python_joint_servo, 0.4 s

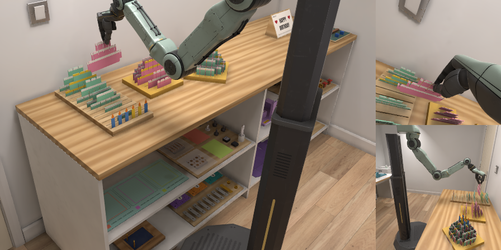R joints 21 33 91 -8 -81 11, 738 -269 261, 12 -6 -99, 83 -55 13, 0, tips 19 49 148, 22 64 150, 8 54 76, -14 51 67. Torso joints 737. Base. Camera -168 1098 914, 29 -78 -56, -93 -37 4
arm.servo_j([0.375, 0.579, 1.591, -0.138, -1.405, 0.183])
arm.gripper.move(0.000)
arm.move_thumb(0.019, 0.049, 0.148)
arm.move_index(0.022, 0.064, 0.150)
arm.move_middle(0.008, 0.054, 0.076)
arm.move_ring(-0.014, 0.051, 0.067)
torso.move(0.737)
base.move(0.000, 0.000, 0.000)

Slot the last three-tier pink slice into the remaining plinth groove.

arm.servo_j([0.538, 0.524, 1.727, -0.027, -1.480, 0.041])
arm.move_thumb(0.021, 0.063, 0.143)
arm.move_index(0.024, 0.051, 0.144)
arm.move_middle(0.008, 0.053, 0.076)
arm.move_ring(-0.014, 0.051, 0.068)
